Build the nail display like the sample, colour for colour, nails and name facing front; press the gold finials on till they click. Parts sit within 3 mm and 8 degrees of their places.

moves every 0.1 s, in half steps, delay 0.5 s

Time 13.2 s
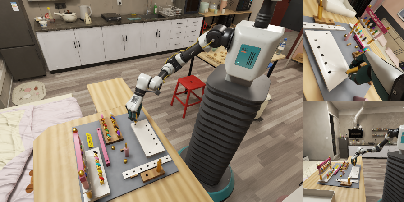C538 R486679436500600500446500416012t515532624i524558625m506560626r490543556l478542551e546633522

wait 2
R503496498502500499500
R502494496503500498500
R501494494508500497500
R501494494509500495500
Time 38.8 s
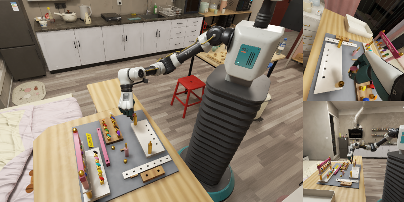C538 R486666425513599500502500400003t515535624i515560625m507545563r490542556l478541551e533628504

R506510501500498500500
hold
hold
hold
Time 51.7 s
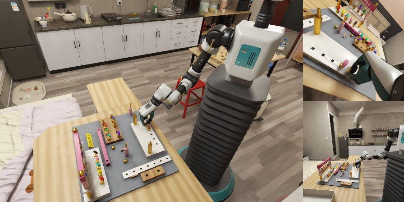C538 R502688434499600499409498458005t515532624i516560626m507545563r490543556l478541551e575652507

R502490499i500499500m499500506l501498503
R502476499i500499500m500500506r500500502l501499503
R502454499m500499503r500500502
R502428499m500500502r500500502l500500502
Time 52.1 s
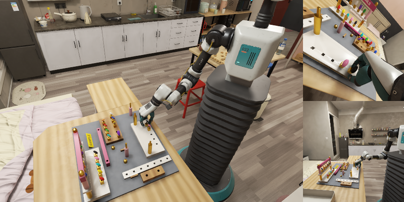C538 R502688435499600499409499458015t515526624i516566625m507545564r490542557l478541552e575652507

R500418497r500500502
R500430497r500500502
R502454499
hold
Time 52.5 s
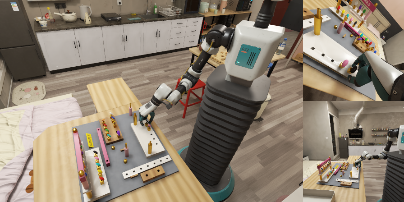C538 R502687435499600499409499458018t515524624i515570625m506543571r490540562l479539557e574652507

R502492499
Rl500501501
hold
hold
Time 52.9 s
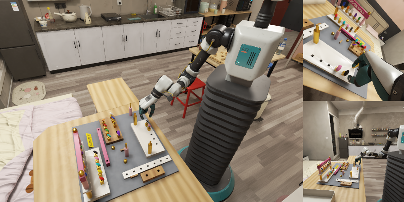C538 R502673434499600499409498458017t515524624i515570626m506543574r490540565l478538559e569650508

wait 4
B502504500
B508514500
R503498495 B516528500
B523540500
B527546500
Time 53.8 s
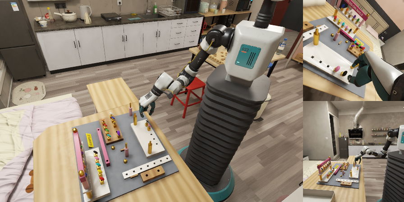C538 R502670435499600499409499458017t515524624i515570626m506543574r490540566l478539560e567650508

B527546500
B523539500
B515527500
B506511500
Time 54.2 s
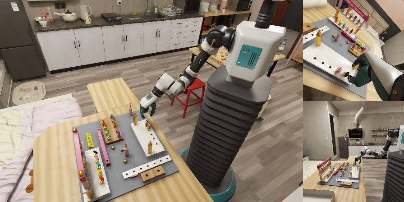C538 R504670431499600498409499458017t515524624i515570626m506543574r490540566l478539560e571650501

hold
hold
hold
hold
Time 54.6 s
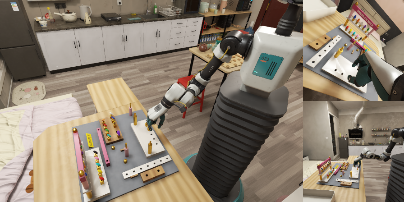C538 R515670408499600499409499458017t515524624i515570626m506543574r490540566l478539560e580650482

hold
hold
hold
hold
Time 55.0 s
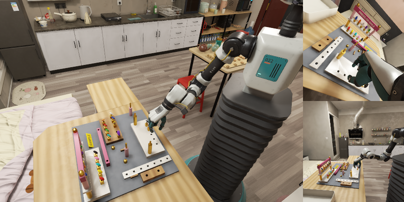C538 R516670407499600499409499458017t515524624i515570626m506543574r490540566l478539560e580649481

hold
hold
R490496497
R472496497
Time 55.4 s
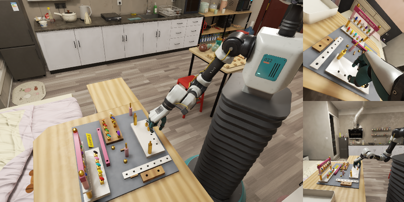C538 R516670406499600499409499458017t515524624i515570626m506543574r490540566l478539560e581650479

R441498496
R412498496
R385496494
R371496495502500499500
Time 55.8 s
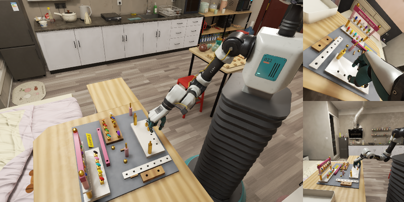C538 R515670407499600499409499458017t515524624i515570626m506543574r490540566l478539560e581650480

R365496495
R365496495
R365500495
R374504496
